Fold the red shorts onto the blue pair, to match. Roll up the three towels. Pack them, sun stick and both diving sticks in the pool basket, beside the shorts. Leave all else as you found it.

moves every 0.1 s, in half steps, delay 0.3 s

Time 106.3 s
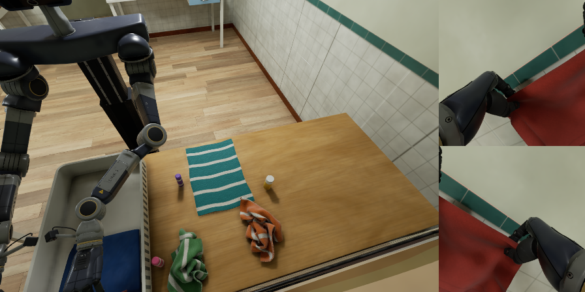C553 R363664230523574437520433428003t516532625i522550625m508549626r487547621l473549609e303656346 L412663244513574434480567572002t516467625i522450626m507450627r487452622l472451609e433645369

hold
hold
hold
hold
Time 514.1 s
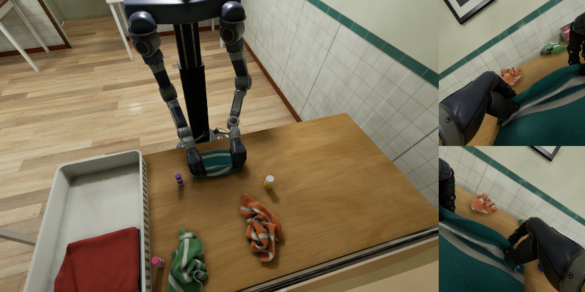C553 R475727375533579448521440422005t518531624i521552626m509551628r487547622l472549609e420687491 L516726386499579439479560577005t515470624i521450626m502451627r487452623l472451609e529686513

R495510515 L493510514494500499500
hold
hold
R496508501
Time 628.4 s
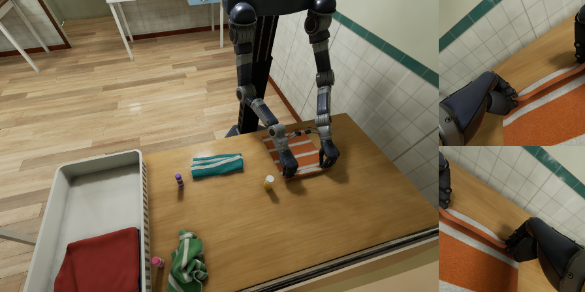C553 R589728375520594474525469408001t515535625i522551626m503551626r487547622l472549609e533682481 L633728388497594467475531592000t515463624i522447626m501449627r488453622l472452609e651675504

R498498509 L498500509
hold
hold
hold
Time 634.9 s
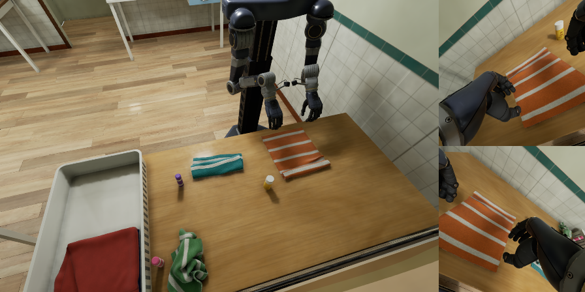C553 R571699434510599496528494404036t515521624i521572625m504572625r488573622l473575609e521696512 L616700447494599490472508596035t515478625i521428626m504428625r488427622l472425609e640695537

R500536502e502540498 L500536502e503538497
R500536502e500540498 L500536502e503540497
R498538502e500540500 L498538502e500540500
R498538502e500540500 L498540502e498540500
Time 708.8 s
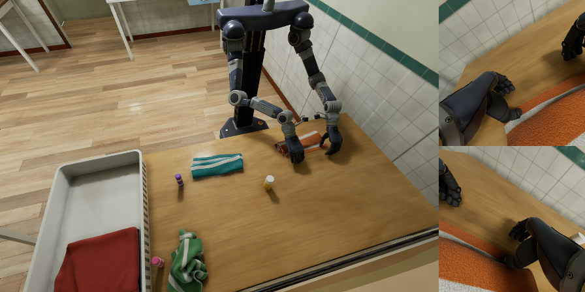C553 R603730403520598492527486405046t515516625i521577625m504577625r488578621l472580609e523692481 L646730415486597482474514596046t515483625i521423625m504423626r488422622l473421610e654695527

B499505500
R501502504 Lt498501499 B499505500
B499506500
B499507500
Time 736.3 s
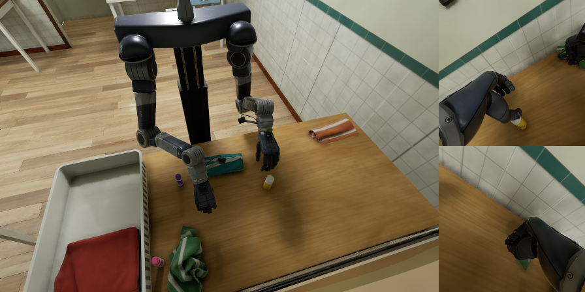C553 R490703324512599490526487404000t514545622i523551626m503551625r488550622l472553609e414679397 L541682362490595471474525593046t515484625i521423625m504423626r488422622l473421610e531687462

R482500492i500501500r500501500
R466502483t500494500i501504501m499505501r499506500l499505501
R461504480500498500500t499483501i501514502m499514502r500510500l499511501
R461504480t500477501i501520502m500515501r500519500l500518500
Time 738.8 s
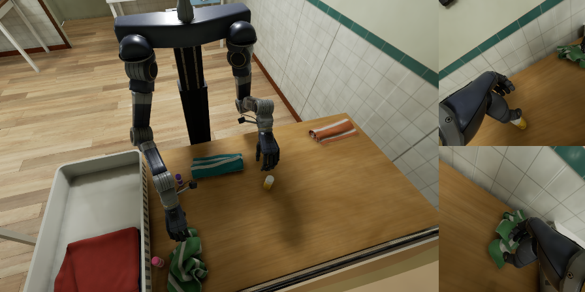C553 R461719304512599495527492404034t515522624i521571626m504572626r487571622l473574609e405677397 L541682362490595471474525593046t515484625i521423625m504423626r488422622l473421610e531687462

R500520502504500501500
R500518502504500501500
R498518502504500501500
R500512500504500501500
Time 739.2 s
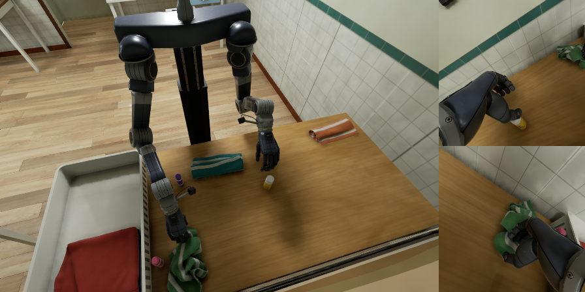C553 R461725305513599505527501404034t515522624i521571626m504572626r487571622l473574609e406676394 L541682362490595471474525593046t515484625i521423625m504423626r488422622l473421610e531687462

R500510502i500500499m500499499
hold
hold
hold
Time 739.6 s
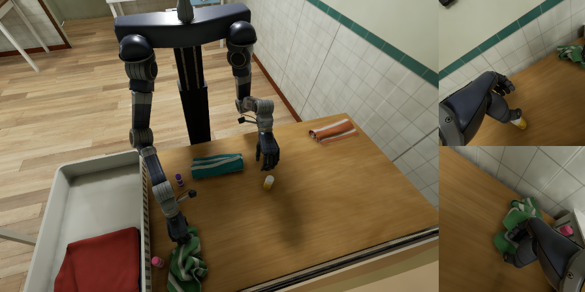C553 R461728305512599508527504404033t515522624i521571626m504571625r487571622l473574609e407675393 L541682362490595471474526593046t515484625i521423625m504423626r488422622l473421610e531687462

hold
Rm500501501
R499506504i501501501
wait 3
Ri500501500
Rm500501501
hold
hold
R504504507
R511504514504500501500i499501500
R516504519
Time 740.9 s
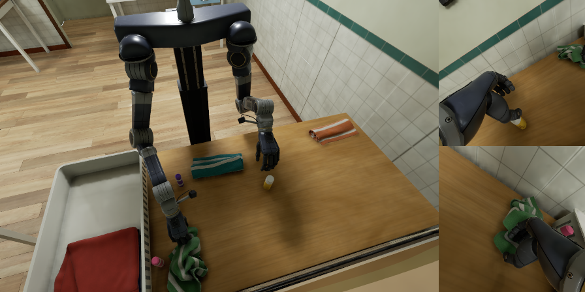C553 R461729305512599507527504404033t515523624i521571625m504571625r487571622l473574609e407675393 L541682362490595471474526593046t515484625i521423625m504423626r488422622l473421610e531687462

R519504520
R522504524
R522504524
R522504524504500501500
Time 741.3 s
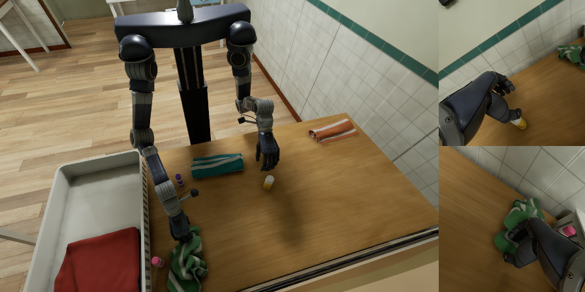C553 R464729307512599508526505404034t515523624i521572625m504572626r487571622l473574609e407676394 L541682362490595471474525593046t515484625i521423625m504423626r488422622l473421610e531687462

R522502526i501499500
R522502526m500499500
R524502527
R524502527
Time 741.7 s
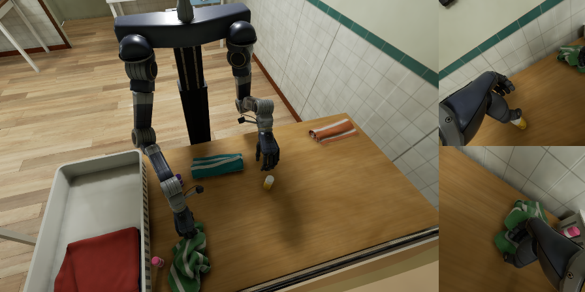C553 R468728311512599509526506404034t515523624i521572625m504572626r487571622l473574609e409677395 L541682362490595471474525593046t515484625i521423625m504423626r488422622l473421610e531687462

R524502527m501499500
R527502529
R527502529
R527500529i499499500
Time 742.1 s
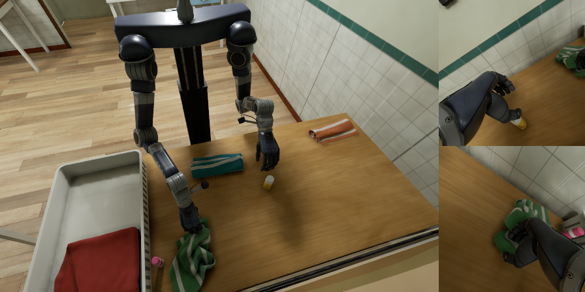C553 R473728316512599509526506404034t515523624i521571625m504571626r487571622l473574609e410678397 L541682362490595471474525593046t515484625i521423625m504423626r488422622l473421610e531687462

R527500531
R527500531
R529500531
R529500531i500501500m499500499
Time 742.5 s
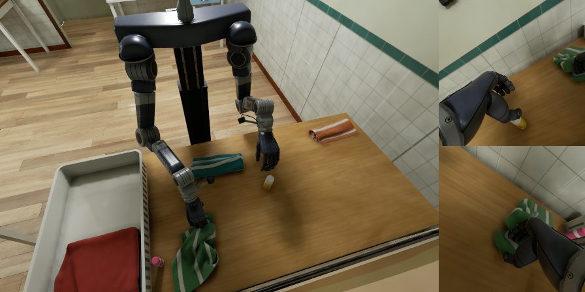C553 R479728322512599510526506404033t515523624i521571625m505571625r487571622l473574609e412680400 L541682362490595471474525593046t515484625i521423625m504423626r488422622l473421610e531687462

R529500531
R529498531
R530498532m500501500
R530500532
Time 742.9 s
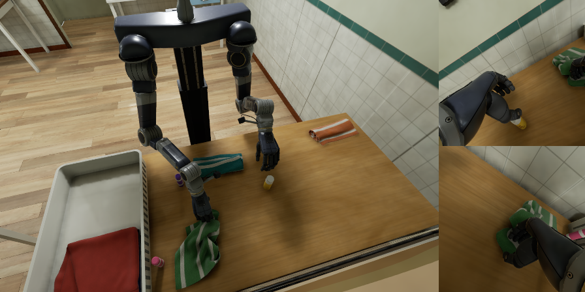C553 R486728328512599510526507404033t515523624i521571625m504570625r487571622l473574609e414681401 L541682362490595471474525593046t515484625i521423625m504423626r488422622l473421610e531687462

R530504532m500500501
R532504532
R532502534
R524502527
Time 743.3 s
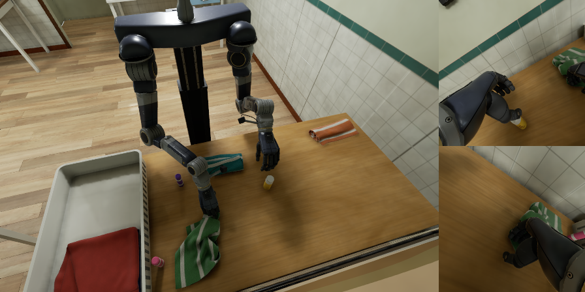C553 R493729335511599510526507404034t515523624i521571625m504571625r487571622l473574609e416682403 L541682362490595471474525593046t515484625i521423625m504423626r488422622l473421610e531687462

R511502514
R501500504
hold
hold
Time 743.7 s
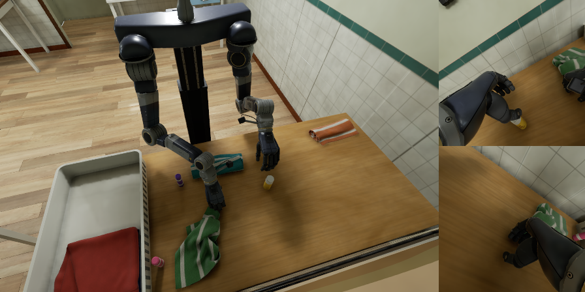C553 R498730340511599510526507404034t515523624i521571625m504571626r487571622l473574609e418682404 L541682362490595471474525593046t515484625i521423625m504423626r488422622l473421610e531687462

R496476501498500498500
R494452501496500499500
R492444502496498499500
R490446502496498499500
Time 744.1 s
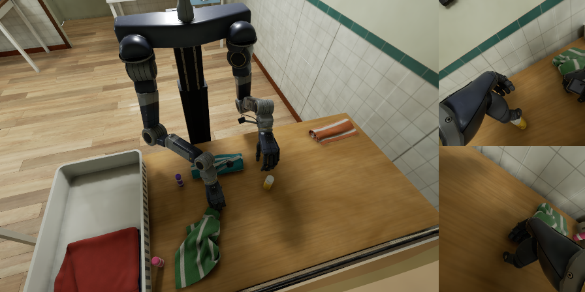C553 R498728340512599510526506404034t515523624i521571625m504571626r487571622l473574609e418682404 L541682362490595471474525593046t515484625i521423625m504423626r488422622l473421610e531687462

R486448503496500499500
R484450501496500499500
R482452500493500497500 L496500501
R477454499493500497500 L494500499502502500500
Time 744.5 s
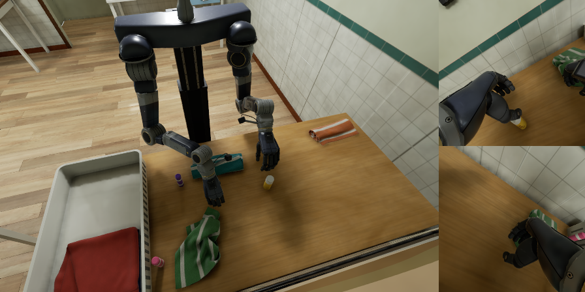C553 R496716340513599506527502404034t515523624i521571625m504571626r487571622l473574609e417682404 L541682362490595471474525593046t515484625i521423625m504423626r488422622l473421610e531687462

R464452495496500499500e484500503 L487500495504504501500
R450450495496500499500e479502509 L477500491504504501500
R435450492494500499500 L468502484504502501500
R424452488494500499500 L461502480504502501500
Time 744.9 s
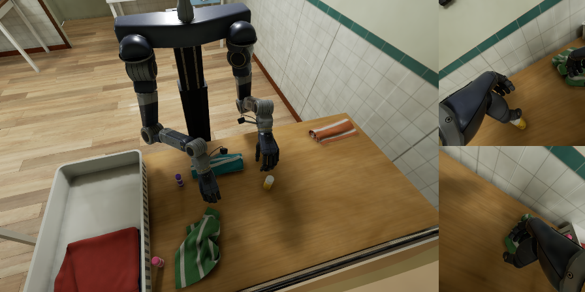C553 R490705339514599502527498404034t515523624i521571625m504571626r487571622l473574609e415683406 L540682361489596473475524594046t515484625i521423625m504423626r488422622l473421610e534686461

R415452486494500499500 L456502477504504501500
R409454485493500497500 L451502474506504501500
R406460484 L447504473506502501500
R406466484496500499500 L443504472504502501500
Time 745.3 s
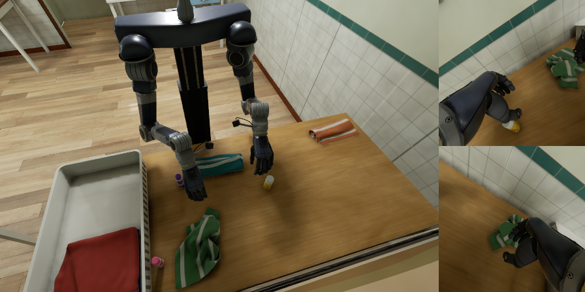C553 R474694336515599497527493404034t515523624i521571625m504571626r487571622l473574609e410684412 L531683357488596477477520595046t515484625i521423625m504423626r488422622l473421610e540685456

R406470484494500499500 L442504470504504501500
R411476485494500499500 L442506470505504503500
R415484486494500499500e484500510 L442508470505504503500e515478446
R417490485496500499500 L440510468506504501500
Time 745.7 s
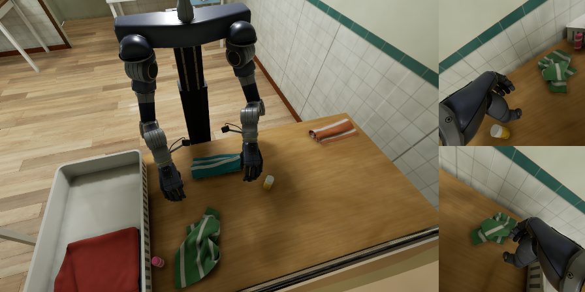C553 R453686332517598492527488404034t515523624i521571625m504571626r487571622l473574609e408685416 L519684350487597482480515597046t515484625i521423625m504423626r488422622l473421610e546681446

R413490484498500498500 L433516463506504501500
R409492485498500498500 L425522457504504501500
R406494484496500501500 L420526454504504501500
R409494485496500501500 L418530454507504503500
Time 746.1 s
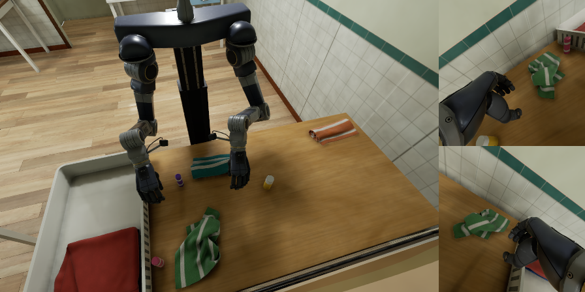C553 R434683328518598489527484405034t515523624i521571625m504571626r487571622l473574609e404685418 L505687342485598487482510598046t515484625i521423625m504423626r488422622l473421610e547677432

R415494486498500498500 L420532454507504503500e470468437
R421494486498500498500 L423534457504504501500e467468442
R434494490496500499500 L430536460504504501500
R447496493 L439536464506504501500
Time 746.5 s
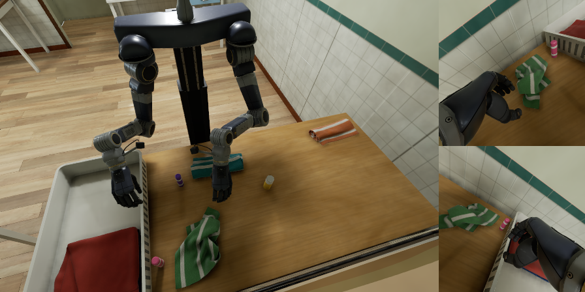C553 R414682324519597487527482405034t515523624i521571625m504571626r487571622l473574609e400684417 L487694331484598493485505599046t515484625i521423625m504423626r488422622l473421610e541670418

R462498496498502500500 L452534469506504501500
R475498497498502500500 L462534474505504503500
R482498500498500500500 L467536479505502503500
R486498501 L469538480506502501500
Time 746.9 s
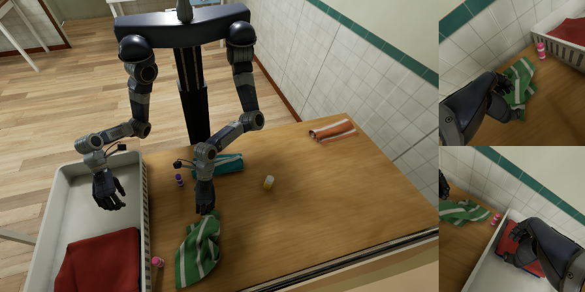C553 R401682322519597485526480406034t515523624i521571625m504571626r487571622l473574609e396682415 L473702323484599499488499599046t515484625i521423625m504423626r488422622l473421610e531664408

R488498501 L473538481506502501500
R490498500 L478538482504500501500
R492498502 L481540488506500501500
R496498501 L486538491506500501500
